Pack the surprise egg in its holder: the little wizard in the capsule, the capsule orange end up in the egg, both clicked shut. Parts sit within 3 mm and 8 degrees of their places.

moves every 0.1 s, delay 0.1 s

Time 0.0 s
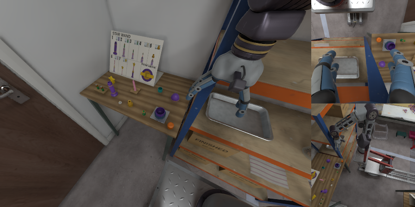C551 R546562300500600500410500543126t518426647i518574647m482574647r482426647e553464212 E526552

hold
B500500504
B500500513
B500500527
B500500542
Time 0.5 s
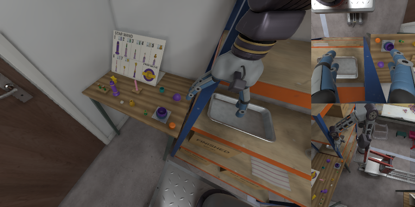C551 R546562300500600500410500543126t518426647i518574647m482574647r482426647e552464212 E526552

B500500555
B500500564
B500500572
B500500577
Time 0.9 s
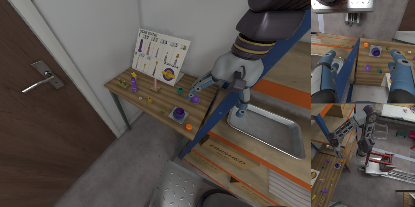C551 R546562300500600500410500543126t518426647i518574647m482574647r482426647e552464212 E526552

B500500580
B500500579
B500500576
B500500570
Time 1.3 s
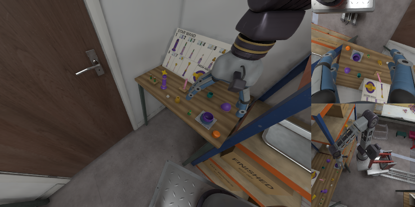C551 R546562300500600500410500543126t518426647i518574647m482574647r482426647e553464212 E526552

B500500561
B500500551
B500500539
B500500525
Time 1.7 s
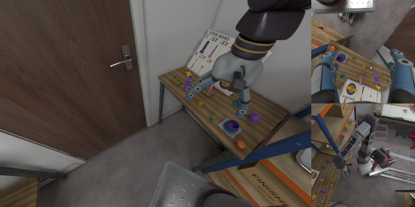C551 R546562300500600500410500543126t518426647i518574647m482574647r482426647e553464212 E526552

B500500511
hold
hold
R507505504500499500500t500502500i500499500m500499500r500501500
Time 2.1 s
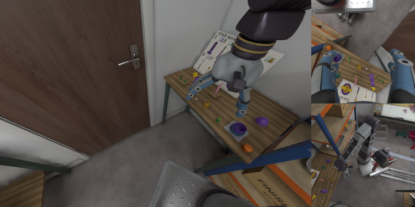C551 R546562300500600500410500543126t518426647i518574647m482574647r482426647e553464212 E526552

R516510509500498500500t500505500i500495500m500495500r500505500
R526518515500497500500t500508500i500492500m500492500r500508500
R533523518500497500500t500510500i500490500m500490500r500510500
R537530521500497500500t500510500i500490500m500490500r500510500
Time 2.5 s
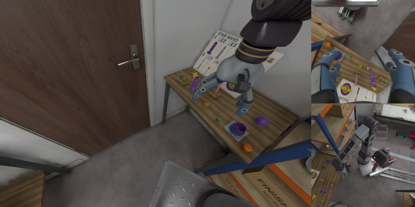C551 R556568305499600499408500540115t518435647i518565647m482565647r482435647e552463221 E526552

R538532521500497499500t500508500i500489500m500489500r500511500
R537535521501497499500t500506500i500489500m500489500r500511500
R536536520501496499500t500505500i500489500m500489500r500511500
R535538519t500505500i500489500m500489500r500511500
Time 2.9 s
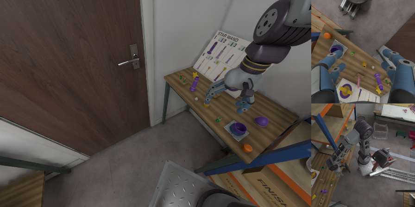C551 R571582313499600499407499536092t518444647i518552647m482552647r482448647e555465238 E526552

R533540518500497499500t500507500i500489500m500489500r500511500
R531542517500497499500t500508500i500489500m500489500r500511500
R529543517501496499500t500508500i500489500m500489500r500511500
R526542515501497499500t500508500i500489500m500489500r500511500
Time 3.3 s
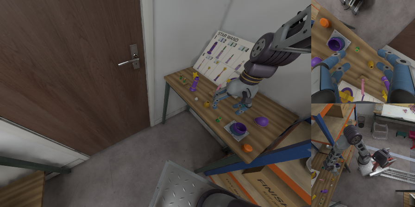C551 R585601322500600500405500531068t518454647i518538647m482538647r482462647e563470257 E526552

R521540512501497500500t500509500i500488500m500488500r500512500
R514532508500497500500t500509500i500488500m500488500r500512500
R508523505500497499500t500509500i500488500m500488500r500512500
R503512502t500510500i500494500m500494500r500506500
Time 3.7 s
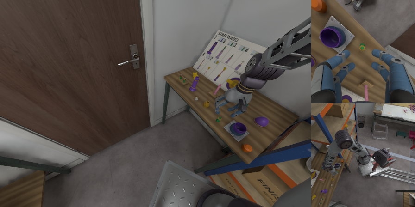C551 R590612324500600499404500527046t518464647i518526647m482526647r482474647e570476269 E526552

Rt500511500i500494500m500494500r500506500
Rt500511500
Rt500505499i500498499m500498499r500502499
Rt500509497i500486495m500486495r500514495
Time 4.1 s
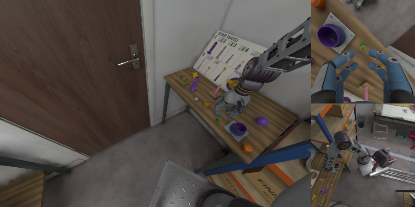C551 R590613325500600500404500527028t518476647i518520647m482520647r482480647e570476270 E526552

Rt500502500i500499500m500499500r500501500
Rt500501500i500499500m500499500r500501500
Rt500508497i500490496m500490496r500510496
Rt500502501i500503501m500503501r500497501
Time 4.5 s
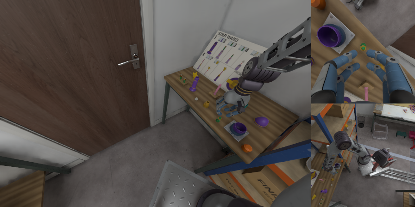C551 R590613325500600500404500527018t518481645i518514645m482514645r482486645e570476270 E526552

Rt500500501
hold
hold
hold
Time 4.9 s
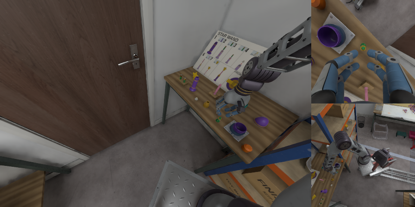C551 R590613325500600500404500527022t518481646i518519647m482519647r482481647e570476270 E526552

R500500501
hold
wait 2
R499508500
R499515500
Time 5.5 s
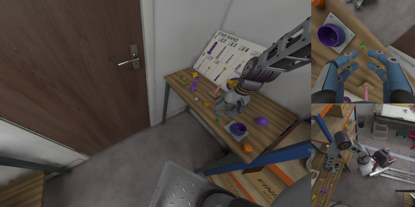C551 R590614325500600500404500527022t518481646i518519647m482519647r482481647e570476271 E526552

R499518500
R500514500
R500508500
hold
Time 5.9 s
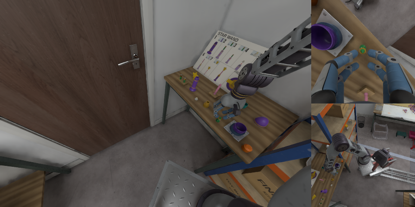C551 R590620325500600499404500527022t518481646i518519647m482519647r482481647e571479275 E526552

R500500500
Rt500503500i500496500m500496500r500504500
Rt500505500i500495500m500495500r500505500
Ri500495500m500495500r500505500
Rt500505500i500495500m500495500r500505500
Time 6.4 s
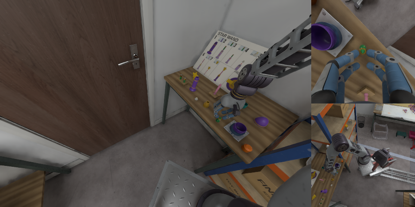C551 R590620325500600500404500527013t518485646i518514647m482514647r482486647e571479275 E526552

Rt500505500i500495500m500495500r500505500
Ri500495500m500495500r500505500
Rt500505500i500494500m500494500r500506500
Rt500505500i500494500m500494500r500506500
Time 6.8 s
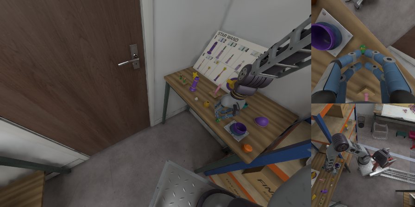C551 R590620325500600500404500527004t518490647i518510647m482509647r482491647e571479275 E526552

Rt500501500i500498499m500498499r500502499
Rt500504498i500493496m500495497r500505497
Rt500504497i500492495
Rt500506497i500491496m500493497r500507497
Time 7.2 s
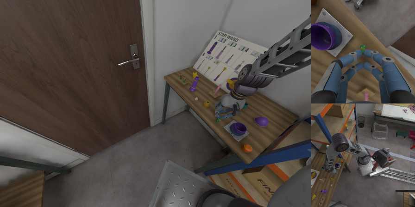C551 R590620325500600499404500527001t518491647i518508646m482506646r482494646e571479275 E526552

Rt500505498i500493498m500495498r500505498
Ri500495499
Rt500504499
R501495501i500494498
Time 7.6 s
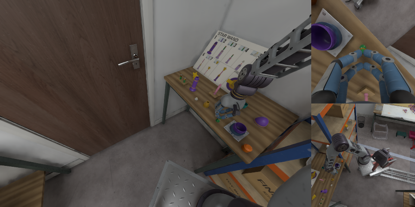C551 R590620325500600499404500527001t518491646i518508647m482506646r482494646e571479275 E526552

R502487501
R510480505
R523477512
R536480518
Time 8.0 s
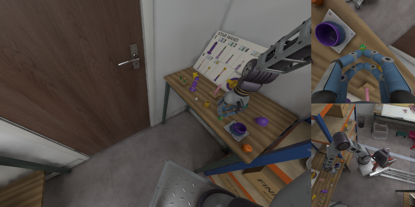C551 R594613327500600500404500527001t518491647i518508647m482506646r482494646e572477272 E526552

R543485521
R546491523
R547494524
R547497524
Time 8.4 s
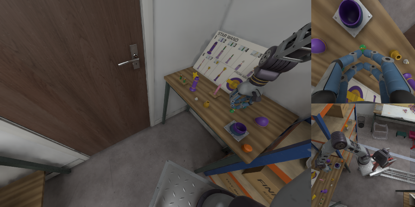C551 R614608338500600499404500527001t518491647i518508647m482506646r482494646e580481275 E526552

R547499523
R545501523
R542502521
R535503518
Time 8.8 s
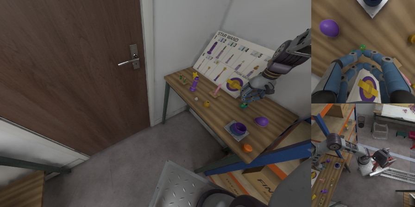C551 R630608346500600499404500527001t518491647i518508647m482506646r482494646e590490282 E526552

R526503513
R515502508
hold
hold
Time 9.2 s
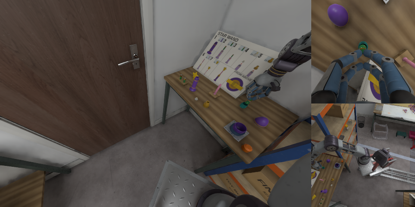C551 R638609350500600500404500527001t518491647i518508647m482506646r482494646e594494285 E526552

R500500500
hold
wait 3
R499507501
R498515502
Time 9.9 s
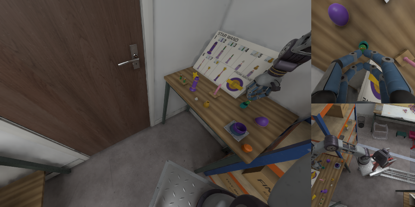C551 R638610350500600500404500527001t518491647i518508647m482506646r482494646e594494285 E526552

R498521502
R500520501
R500517500
R500511500
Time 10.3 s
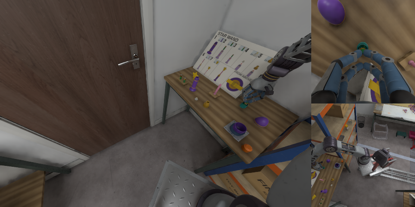C551 R637618351500600500404500527001t518491647i518508647m482506646r482494646e596498288 E526552

R500506500
hold
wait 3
Rt500502499i500497499m500498499r500502499
Rt500500499i500499500m500499500r500501500
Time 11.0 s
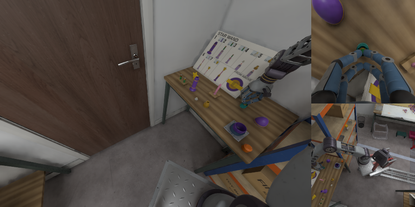C551 R637619351500600500404500527001t518491647i518508647m482506646r482494646e596498288 E526552

Rt500499500i500501500m500501500r500499500
hold
Rt500499500i500502500m500501500r500499500
Rt500499500m500502500r500498500
Rt500495500i500505500m500505500r500495500
Rt500493500i500508500m500509500r500491500
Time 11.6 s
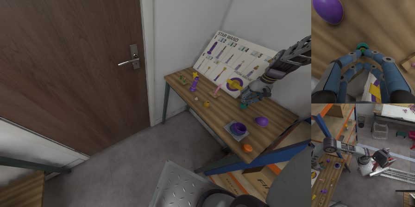C551 R637619351500600500404500527006t518489647i518510647m482508646r482492646e596498288 E526552

hold
hold
hold
hold
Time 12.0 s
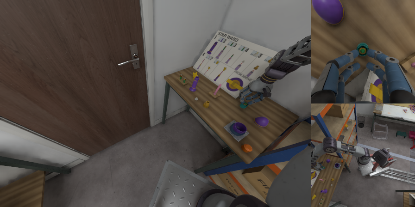C551 R637619351500600500404500527019t518482647i518517646m482517646r482483646e596498288 E526552

hold
Ri500500499
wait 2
R500490500
R499479498t500499500i500502500m500503500r500497500
R496468490t500495499i500505500m500506500r500494500
R491465480t500492499i500509500m500509500r500491500
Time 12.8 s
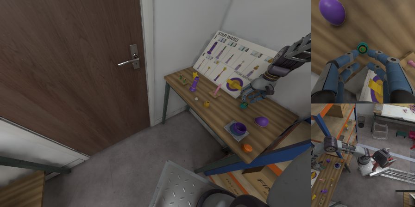C551 R637612349500600500404500527023t518481647i518519646m482519646r482481646e594494285 E526552

R485468467t500489500i500511500m500511500r500489500
R481476459i500509500m500509500r500491500
R479485453
R478492451t500498500
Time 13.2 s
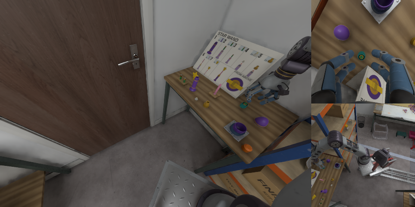C551 R630601334501600500404500527044t518470647i518530646m482530646r482470646e587482272 E526552

R477498450
R477501450
R478506451
R478510452
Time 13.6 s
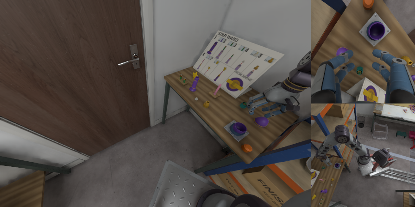C551 R621602313500600500404500527045t518469646i518531646m482531646r482469646e580473259 E526552

R479516453
R479520454
R482524459
R484525466
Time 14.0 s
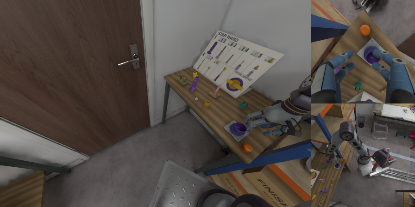C551 R613609294500600500404500527045t518469646i518531646m482531646r482469646e577470252 E526552

R489523476
R493518484
R497510493
hold
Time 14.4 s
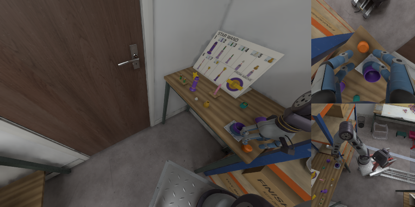C551 R609617287500600500404500527045t518469646i518531646m482531646r482469646e579471253 E526552

R500500500
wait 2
R500509500
R500517501
R500520501
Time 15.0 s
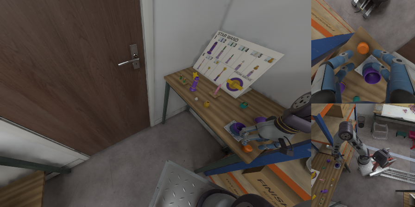C551 R609619287500600500404500527045t518469646i518531646m482531646r482469646e582473256 E526552

R499515500
R499509499
hold
R500500500
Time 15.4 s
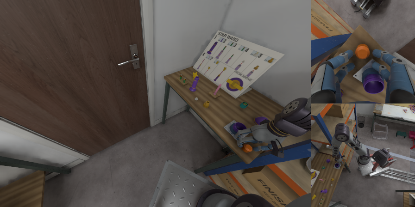C551 R609625287500600500404500527045t518469646i518531646m482531646r482469646e584475259 E526552

Rt500501500i500499500m500499500r500501500
Rt500505500i500495500m500495500r500505500
Rt500508500i500492500m500492500r500508500
Rt500510500i500489500m500489500r500511500
Rt500511500i500488500m500489500r500511500
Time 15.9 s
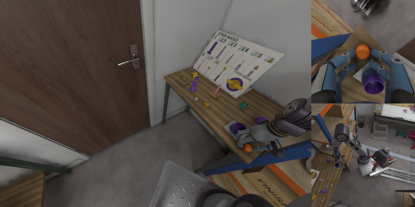C551 R609625287500600500404500527032t518476647i518524647m482524646r482476646e584475259 E526552

Rt500502499i500497499m500497499r500503499
Rt500508496i500487495m500491496r500509496
Rt500514494i500478491m500484493r500516493
Rt500517493i500476490m500482492r500518492
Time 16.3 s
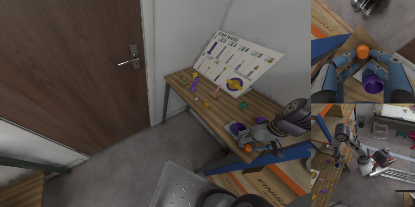C551 R609624287500600500404500527029t518478646i518522646m482513643r482487643e584475259 E526552

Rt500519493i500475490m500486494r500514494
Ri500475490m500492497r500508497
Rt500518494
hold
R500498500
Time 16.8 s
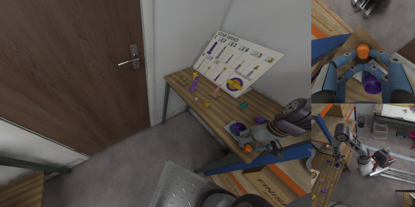C551 R609624287500600500404500527027t518479646i518522646m482506641r482494641e584475259 E526552

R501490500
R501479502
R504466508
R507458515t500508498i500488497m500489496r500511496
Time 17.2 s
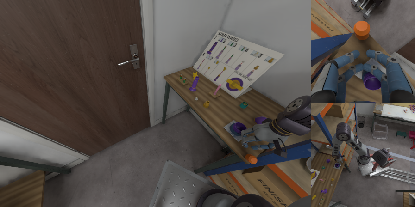C551 R609619288500600500404500527000t518492642i518504640m482506641r482494641e579472254 E526552

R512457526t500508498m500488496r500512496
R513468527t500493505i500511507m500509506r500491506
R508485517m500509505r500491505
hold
